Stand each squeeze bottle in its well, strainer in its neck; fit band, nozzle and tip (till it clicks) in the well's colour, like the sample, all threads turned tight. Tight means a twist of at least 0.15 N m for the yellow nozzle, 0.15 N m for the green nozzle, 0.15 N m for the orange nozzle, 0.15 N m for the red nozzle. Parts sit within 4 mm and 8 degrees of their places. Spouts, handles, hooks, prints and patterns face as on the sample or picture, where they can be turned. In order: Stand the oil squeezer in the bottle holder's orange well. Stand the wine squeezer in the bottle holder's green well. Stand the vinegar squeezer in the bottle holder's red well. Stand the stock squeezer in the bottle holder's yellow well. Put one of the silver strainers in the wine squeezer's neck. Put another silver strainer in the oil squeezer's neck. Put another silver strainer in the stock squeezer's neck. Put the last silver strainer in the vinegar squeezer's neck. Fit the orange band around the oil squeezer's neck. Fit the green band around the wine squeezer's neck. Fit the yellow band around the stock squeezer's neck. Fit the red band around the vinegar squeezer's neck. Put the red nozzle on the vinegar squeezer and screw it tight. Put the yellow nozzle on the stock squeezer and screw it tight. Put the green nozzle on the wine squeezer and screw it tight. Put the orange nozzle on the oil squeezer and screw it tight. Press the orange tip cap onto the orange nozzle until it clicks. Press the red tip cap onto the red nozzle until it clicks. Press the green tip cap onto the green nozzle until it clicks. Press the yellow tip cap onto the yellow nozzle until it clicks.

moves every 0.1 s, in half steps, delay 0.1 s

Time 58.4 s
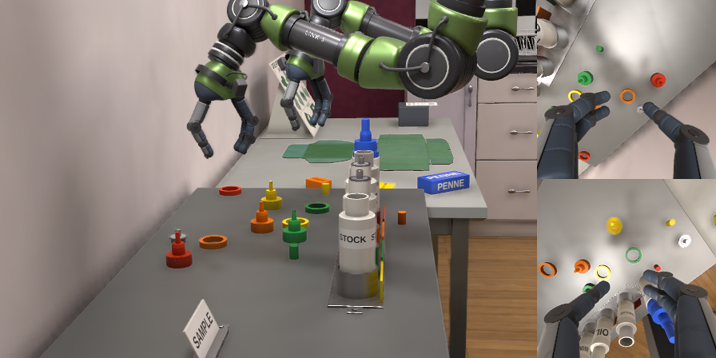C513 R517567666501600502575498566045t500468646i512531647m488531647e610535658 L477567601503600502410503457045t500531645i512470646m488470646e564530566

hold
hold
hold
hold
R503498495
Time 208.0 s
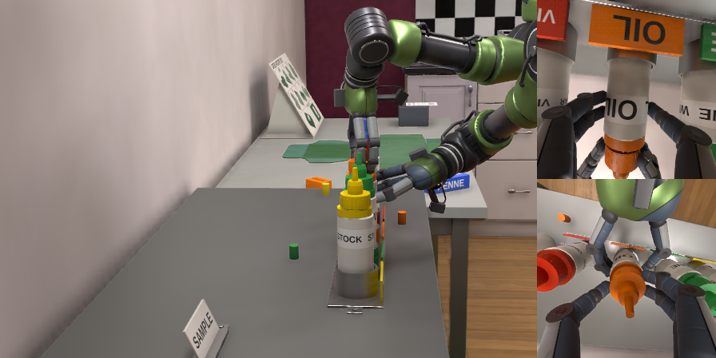C513 R538577605500600496509496400041t500471645i512529647m488529647e620531617 L539593605407537506493500400050t500534645i512467646m488467646e608524548

R501498496500390500500t500497500i500504500m500504500 L502498490500532500500
R501498496500358500500t500496500i500504500m500505500 L502498490500542500500
R501498496502344500500m500503500 L501498490500546500500
R499498498501340502500 L498498491500548502500
R499498498501362504500t500504501i500495500m500495500 L498498493501542502500
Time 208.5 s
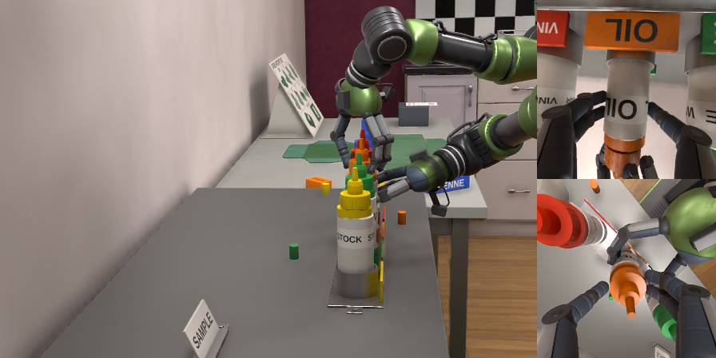C513 R538577605505600498581495442049t500467645i512534647m488533647e631532621 L539593604412538529469500405050t500534645i512467646m488467646e612530531

R496498499501406504500
R498498500501448504500i500495500m500494500
R500498500t500505500i500494500m500494500
R502498500500518500500t500506500i500494500m500499500 L504498501500494500500
R504500501498570500500t500503499i500498499m500498499 L504500501500480500500
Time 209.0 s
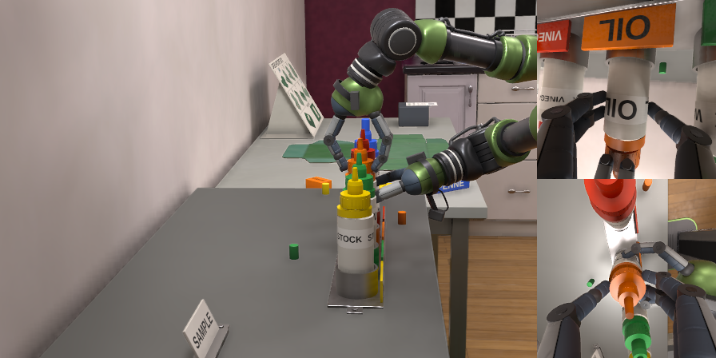C513 R537577605503600500598497478039t500472646i512528647m488528647e636532622 L539593604416537539458500409050t500534645i512467646m488467646e613531524

R504500501500616500500t500508497i500495498m500493498 L505500503500466500500
R504500501500646500500t500510496i500492497m500490497 L505498505500458500500
R503498503502658500500t500510497m500491498 L505498505500454500500
R501498502501662502500t500511497i500492498m500490498 L502498507500452500500
R501496502503638503500t500505499i500496499m500495499 L503498505500460500500
